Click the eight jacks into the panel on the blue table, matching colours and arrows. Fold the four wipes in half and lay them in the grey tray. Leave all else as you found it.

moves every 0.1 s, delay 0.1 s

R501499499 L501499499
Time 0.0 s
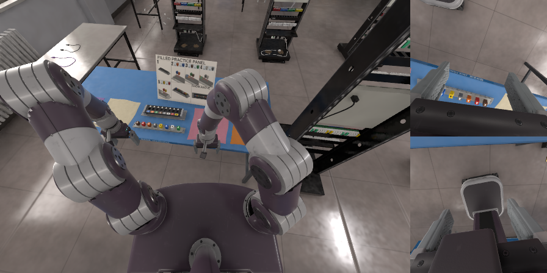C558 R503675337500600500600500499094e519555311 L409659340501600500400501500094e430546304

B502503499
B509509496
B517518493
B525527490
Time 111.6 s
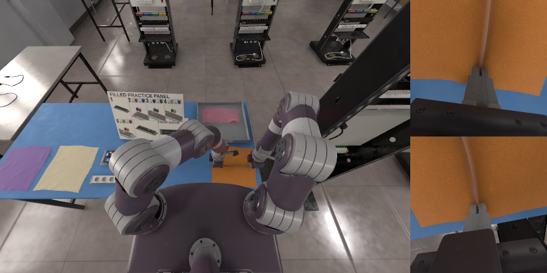C559 R568706330500600500506500600003e565579323 L517708329500600500494500400002e492589305

R499475498 L498475498
R499473498 L499473499
R500470499 L499470500
R499469499 L499468499
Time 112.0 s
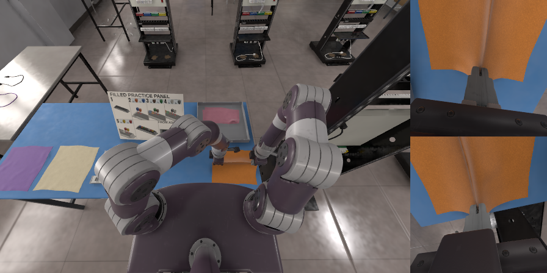C558 R568694330500600500506500600003e564568319 L518696330501600500494500400002e490579303

R499467500 L499467499
R499466500 L498467499
R500466500 L498467500
R500467501 L498468501e490483490
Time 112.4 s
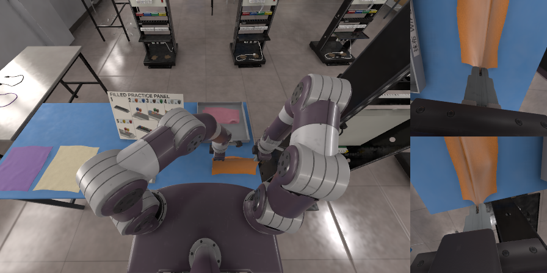C558 R568680330500600500506500600003e562556311 L518681330501600500494500400002e486569299

R499470503 L498470503
R499472506 L498472505
R500476508 L499476507
R500480508 L499481508
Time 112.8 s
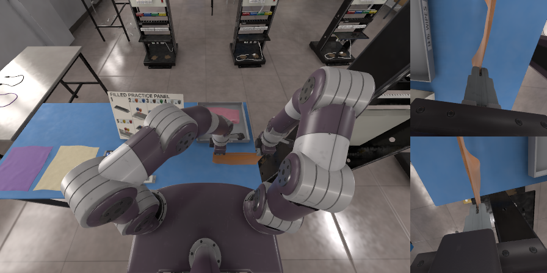C558 R568668332500600500506500600003e559548304 L518669332501600499494499400002e482563296

R500484507 L499485507
R500488506 L498488505
R499493503 L498493502
hold
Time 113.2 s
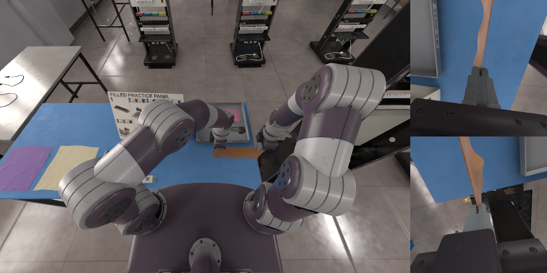C558 R568663335500600500506500600003e558545302 L518664335501600499494499400002e481561296

hold
hold
hold
R500499499
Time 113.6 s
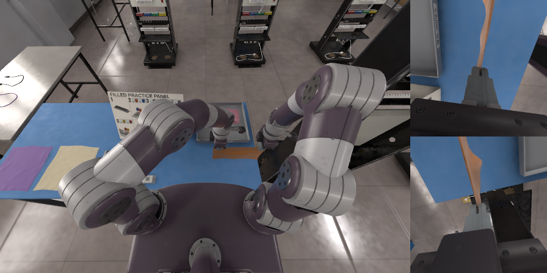C558 R568663335500600500506500600003e558545302 L518664335501600499494499400002e481561296

hold
hold
hold
hold
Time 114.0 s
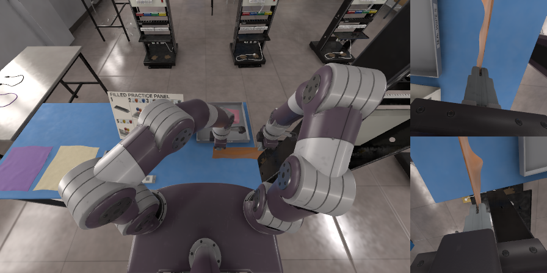C558 R568663335500600500506500600003e558545302 L518664335501600499494499400002e481561296

hold
hold
hold
hold
R499499500 L498499500501500501500
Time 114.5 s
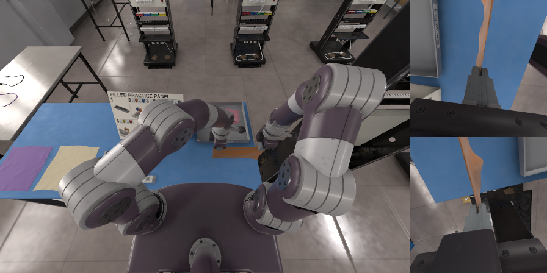C558 R568663335500600500506500600003e558545302 L518664335501600499494499400002e481561296

R498499504503500499500 L497500504504500501500
R498500510507500499500 L497500509507499500500
R497499514508500500500 L496499513508499499500
R496498517508499500500 L494499517508500500500
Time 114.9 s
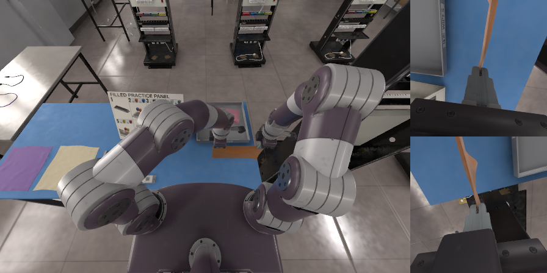C558 R567663339500600507506493600003e558545302 L517664339501600507495507400002e481561296

R495499521509499499500 L493499520508500500500
R494500524509499499500 L493499523509499500500
R494499527508500500500 L493499526509499500500
R494499530508500500500 L492499529509500500500
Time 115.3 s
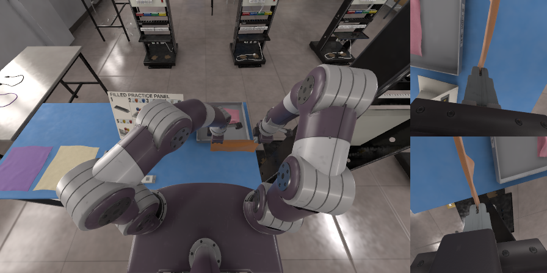C558 R565663348501598517505483598003e557546303 L515665347501599517496517402002e480562297

R493499532509499499500 L491499531509500500500
R492499534509499499500 L491499533509499500500
R492499537509500500500 L490498535509499501500
R492498539509500500500 L490498538509499501500
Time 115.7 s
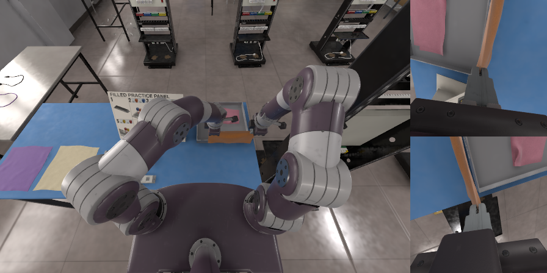C558 R562663362501596529504471596003e555549307 L512665361501596529496529404002e479564300

R491498540509499499500 L489499538509499500500
R491499541509500499500 L489499539509500500500
R492500542510500499500 L489500541509500500500
R493500542510500500500 L490501541509499500500
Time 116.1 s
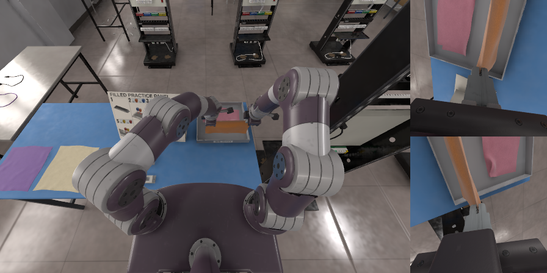C558 R558663379501592540503460592003e553554314 L508665378501592540497540408002e479569306

R493502542509500500500 L491501541509499501500
R494503542509499499500 L492502541510499501500
R495503543509499499500 L493503542510499500500
R496504542509500499500 L493504541509499500500
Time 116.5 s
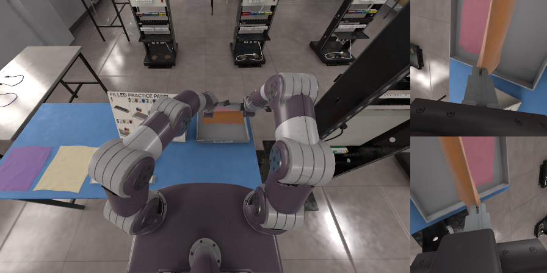C559 R555665400500586552502448586003e552565323 L505667399501585552498552415002e478579316

R497505540509500499500 L494505539509500500500
R498506539510500499500 L495506537509500500500
R499506537510500500500 L496506536509499500500
R500506534509500500500 L496506534510499500500
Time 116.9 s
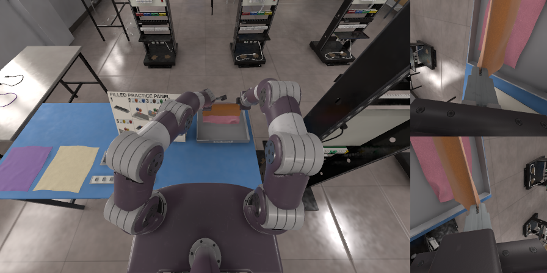C559 R554668417500579562502438579003e551578328 L504670415501579561499561421002e479590323

R500506532509500499500 L497506531510499500500
R501507530509500499500 L498505530509499500500
R501506527509500499500 L497505527509499500500
R501505525510500499500 L497505524509499500500
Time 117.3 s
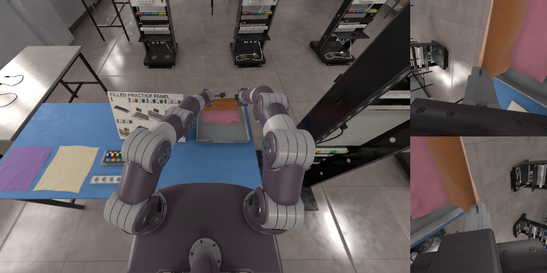C559 R554672431500571571501429571003e551592332 L504674428501571571500571429002e479603328

R501504521510500499500e500522500 L498503521509499500500e501527508
R501503518509500500500 L498503518509499500500
R502504518509500499500 L498502515509499500500
R502503513509500499500 L498502512509499500500
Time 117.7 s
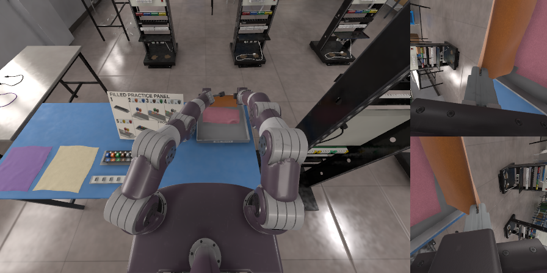C559 R554674439500562579500421562003e551603333 L504675436500562578500578438002e479614330

R501500506e500526494 L498500506e499513502
hold
L497498499501500501500
hold
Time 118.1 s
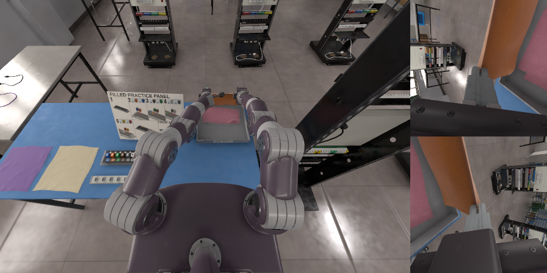C559 R554674441500558581500419558003e551609332 L504676438500558581500581442002e479617331

L498499499
hold
R502499498
hold
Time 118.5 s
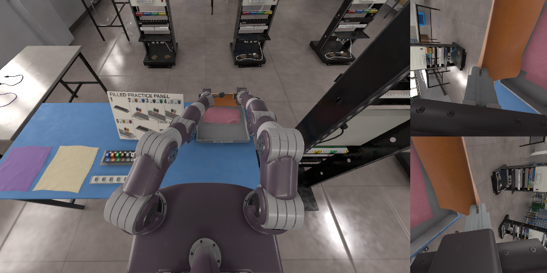C559 R554674441500558581500419558003e551609331 L504676438500558581500581442002e479617330

R501501498 L498501498
R501505497499501499500 L498505497499500500500
R501508496498501499500 L498508496498500500500e501498505
R501509495498500500500 L497509495497499500500
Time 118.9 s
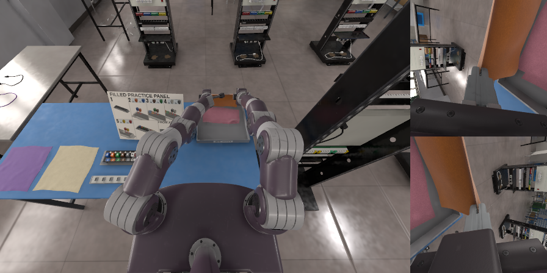C559 R554676441500560580500420560003e551610332 L504678438500559580500580441002e480617331

R502511493498500500500 L498509494497499500500
R502511491497501500500 L498511491497500500500
R501510489497501499500 L498511489498500500500
R501510487498500499500 L498510487498499500500
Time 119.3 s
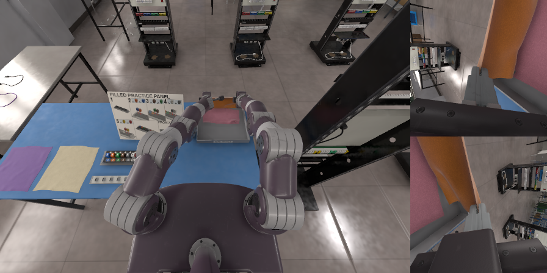C559 R554682438500563578500422563003e551610332 L504684435501563578500578437002e480618331

R501510485498500500500 L498509486497499500500
R502510485497501500500 L498510485497500500500
R502510484497501499500 L498511484497500500500
R501511483498500499500 L498511484
